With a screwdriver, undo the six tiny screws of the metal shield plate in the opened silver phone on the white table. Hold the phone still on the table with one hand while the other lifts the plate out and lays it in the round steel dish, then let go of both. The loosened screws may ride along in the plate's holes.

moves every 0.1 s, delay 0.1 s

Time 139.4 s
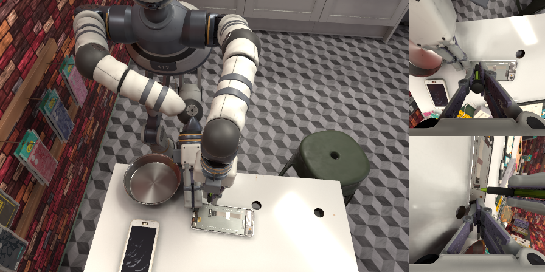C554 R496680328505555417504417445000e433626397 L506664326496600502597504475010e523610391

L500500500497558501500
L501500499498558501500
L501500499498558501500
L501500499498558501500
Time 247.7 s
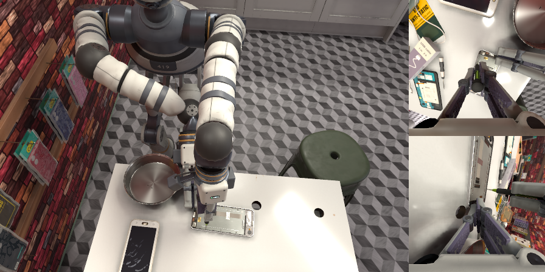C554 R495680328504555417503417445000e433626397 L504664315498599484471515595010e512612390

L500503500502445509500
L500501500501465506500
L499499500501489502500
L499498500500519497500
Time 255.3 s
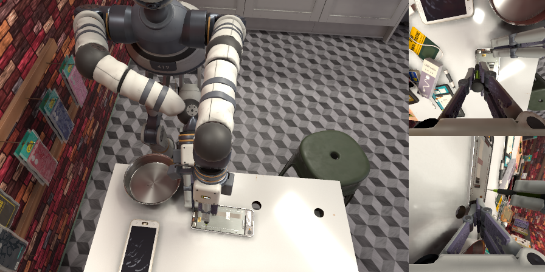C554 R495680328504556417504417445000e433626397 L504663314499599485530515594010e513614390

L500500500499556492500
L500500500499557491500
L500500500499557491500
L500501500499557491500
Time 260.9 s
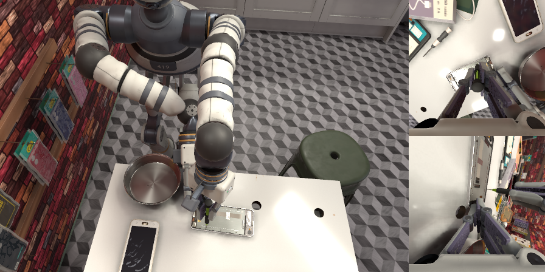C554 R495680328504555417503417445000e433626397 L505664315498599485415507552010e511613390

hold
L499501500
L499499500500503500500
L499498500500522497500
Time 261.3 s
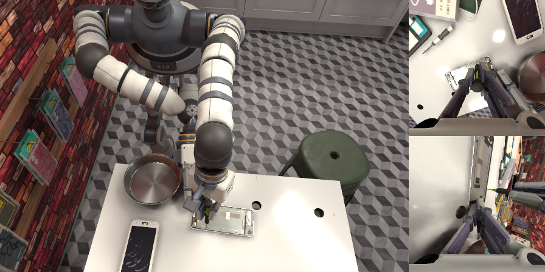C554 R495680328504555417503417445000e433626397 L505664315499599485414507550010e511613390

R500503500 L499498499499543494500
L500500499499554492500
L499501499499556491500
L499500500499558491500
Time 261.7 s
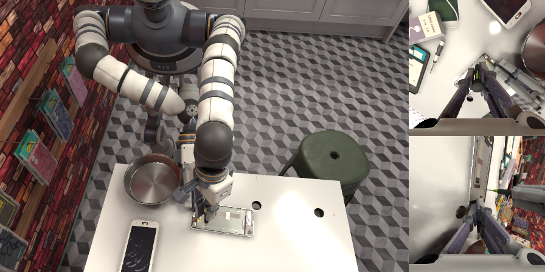C554 R495680328504556417504417445000e433626397 L504663315498599485448512585010e512613390

R500504500 L499500500499557492500
L500500500499557492500
L500501500499557491500
L499501500499557491500
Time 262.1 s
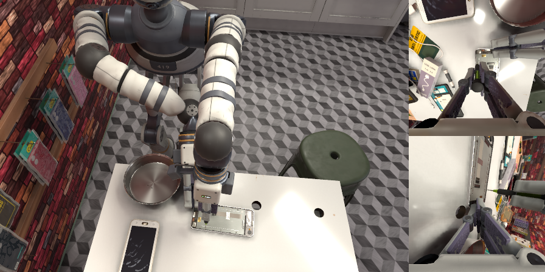C554 R495680328504555417504417445000e433626397 L504663315498599485528515595010e513613390

L499500500499556491500
L500500500499557491500
L500500500499556492500
L500501500499556492500
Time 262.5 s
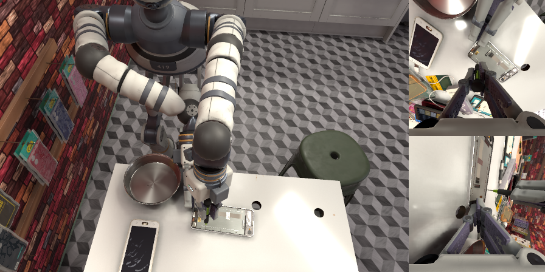C554 R495680328504555417503417445000e433626397 L504663315498599485590508544010e514613390

L500501500499558491500
L500500500499558491500
L500500500499556491500
L500500500499556491500
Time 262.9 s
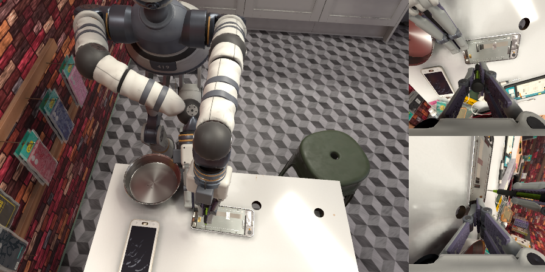C554 R495680328505555417503417445000e433626397 L504663315498599485594497465010e515613390

R500503500 L500501500499557491500
L501501500499557491500
L501500500499558491500
R500504500 L501499500499558492500
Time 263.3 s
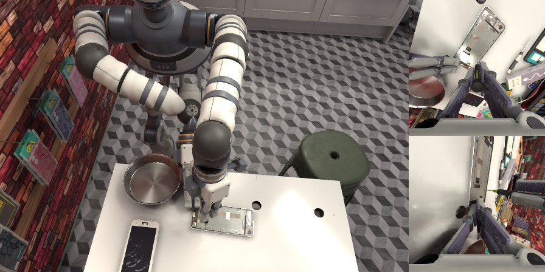C554 R495680328504556417504417445000e433626397 L504663315498599485539487409010e516612390

L500501500499556492500
L500501499499557491500
L501500499499557491500
R500503500 L501500499499556492500
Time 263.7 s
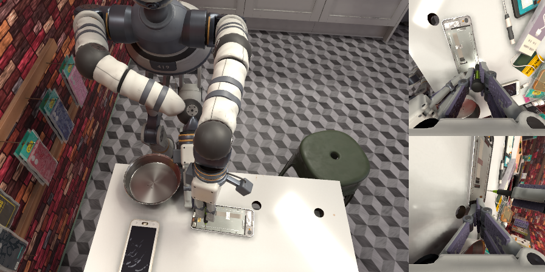C554 R495680328505555417504417445000e433626397 L504663315498599485458486410010e518613390

L501501499499556492500
L500501499499557491500
L500501499499554492500
L500502499499534495500
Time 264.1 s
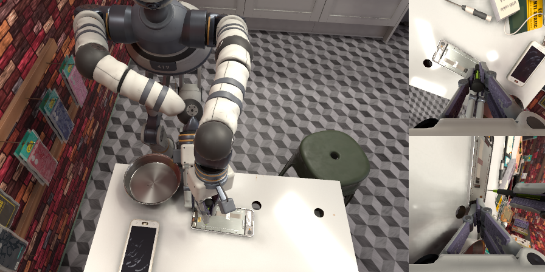C554 R495680328505556417504417445000e433626397 L504663315498599485405494469010e519614389

L500503500
L500503500
R500504500 L500504500500500500500
hold
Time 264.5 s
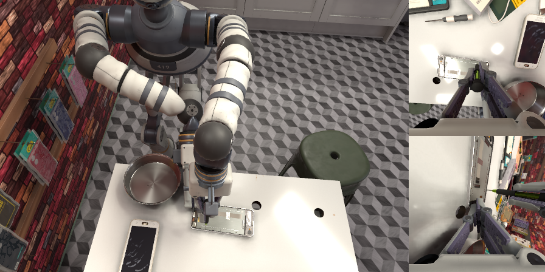C554 R495680328504556417504417445000e433626397 L504664315498599484400498499010e520613389

hold
hold
L500504499501485503500
L500504500502469505500
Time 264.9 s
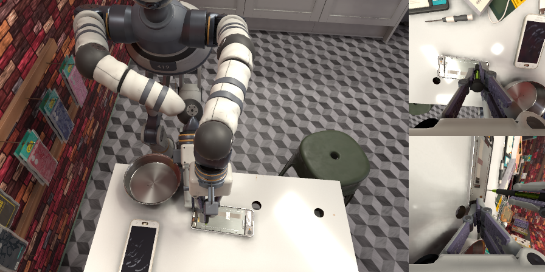C554 R495680328505555417503417445000e433626397 L504664315498599484400498498010e520613390

L500504500502462506500
L499504500501461506500
L499504500501460506500
L499504500502462506500
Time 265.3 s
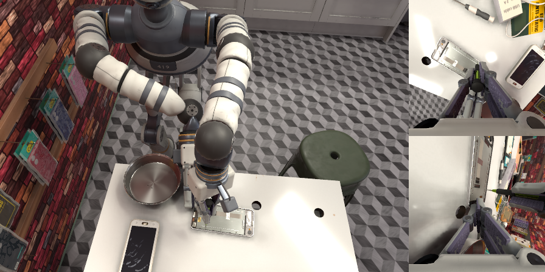C554 R495680328504555417504417445000e433626397 L504664315498599484415490448010e520612390

L499504499502475504500
L499503499
L499502500
L500500500
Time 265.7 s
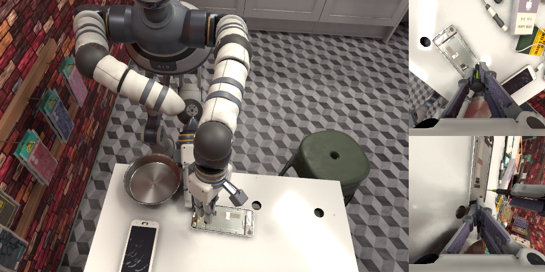C554 R495680328504555417503417445000e433626397 L504664315498599485434488426010e518613390

L500498500
L500497499
R500503500
hold
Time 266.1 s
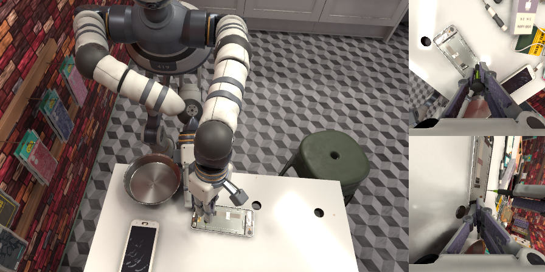C554 R495680328504555417503417445000e433626397 L504663315498599485434487426010e518613390

hold
L499495502500502499500
L498489504501505499500
L496481507502510498500
R500504500 L493477511502514498500
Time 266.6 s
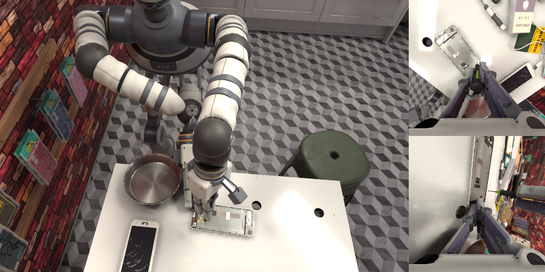C554 R495680328504556417504417444000e433626397 L504661316498599486431488428010e518612390

L487478515501516497500
L480482517500517498500e501477512
L471488519501516499500
L462493521502515500500
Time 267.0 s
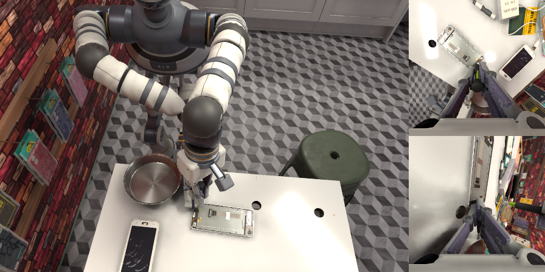C554 R495680328504555417503417445000e433626397 L499652321499599487417492444010e516606393

L455498523504514500500
L453502522504513499500
L454507520505513499500
L458512517505512499500
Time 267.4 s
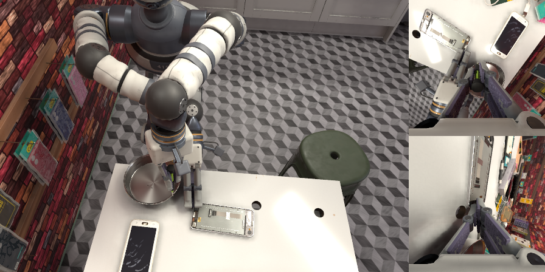C554 R495680328504555417503417445000e433626397 L482650330498600491408495462010e510602397

L464518513505511499500
L472520509505510499500
L480517506504507499500
R500503500 L487512503502505499500
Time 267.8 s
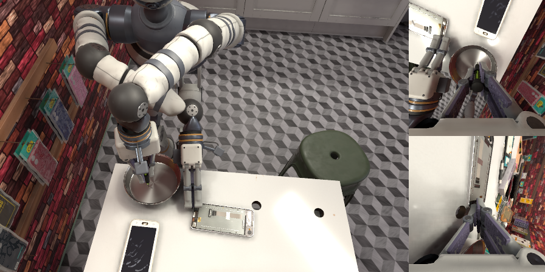C554 R495680328504555417503417445000e433626397 L466657336499600498403499478010e500609396

L494506501
L498502500
hold
hold
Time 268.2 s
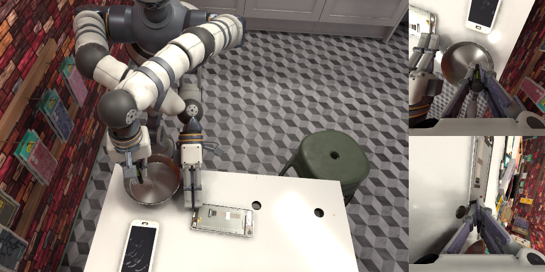C554 R495680328504556417503417445000e433626397 L463660337500600500402500482010e497612395

hold
R500504500 L500502499
L500503499
L500504500
L500504500
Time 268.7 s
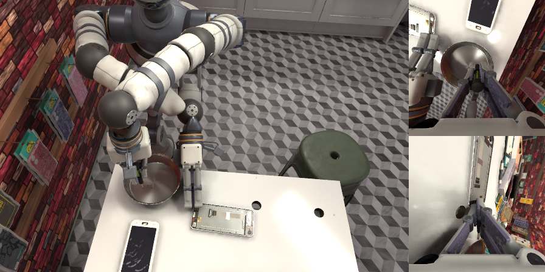C554 R495680328504555417503417445000e433626397 L463660337500600500402500482010e497612395

R500503500 L500504499
L500504499
L500504500
L500500500
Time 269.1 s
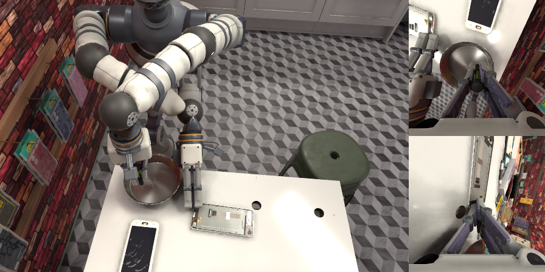C554 R495680328504556417503417445000e433626397 L463661337500600499402500482010e497612395

hold
hold
hold
hold
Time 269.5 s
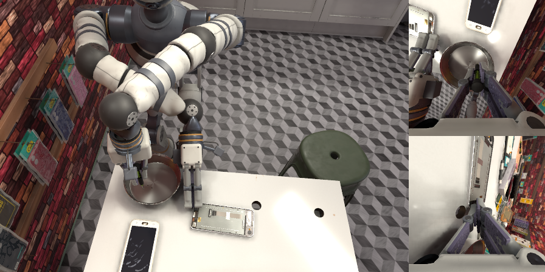C554 R495680328504556417504417445000e433626397 L463661337500600500402500482010e497612395

hold
R500504500 L499501500
hold
L498501500
L497501501
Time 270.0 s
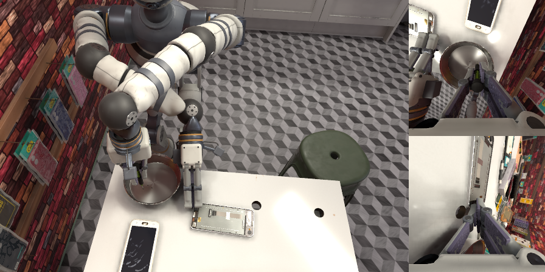C554 R495680328504555417503417445000e433626397 L463661337500600499402500482010e497612395

L496501501
L496500501
R500503500 L497496501
L498493501
